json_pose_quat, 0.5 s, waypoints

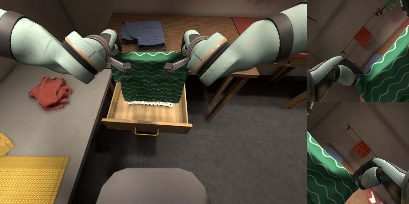R 511 -101 1053, 48 -2 -88, 88 -3 48, 0, tips 14 36 102, 17 47 105, 6 45 104. L 516 116 1052, 48 -1 -88, -88 3 -48, 0, tips 12 -40 101, 19 -47 105, 4 -46 104. Base. Head 0 49. Camera 154 0 1321, 53 0 -85, 0 -100 0
{"right": {"position": [0.511, -0.101, 1.053], "rotation": [0.178, 0.696, 0.675, 0.171], "gripper": 0.000, "thumb": [0.014, 0.036, 0.102], "index": [0.017, 0.047, 0.105], "middle": [0.006, 0.045, 0.104]}, "left": {"position": [0.516, 0.116, 1.052], "rotation": [0.173, -0.674, 0.697, -0.176], "gripper": 0.000, "thumb": [0.012, -0.040, 0.101], "index": [0.019, -0.047, 0.105], "middle": [0.004, -0.046, 0.104]}, "base": [0.000, 0.000, 0.000], "head": [-0.001, 0.849]}

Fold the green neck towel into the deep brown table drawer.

{"right": {"position": [0.506, -0.087, 1.002], "rotation": [0.171, 0.707, 0.668, 0.158], "thumb": [0.018, 0.065, 0.085], "index": [0.016, 0.024, 0.093], "middle": [0.004, 0.036, 0.099]}, "left": {"position": [0.518, 0.130, 1.001], "rotation": [0.162, -0.666, 0.708, -0.170], "thumb": [0.017, -0.066, 0.085], "index": [0.016, -0.023, 0.093], "middle": [0.004, -0.036, 0.099]}}
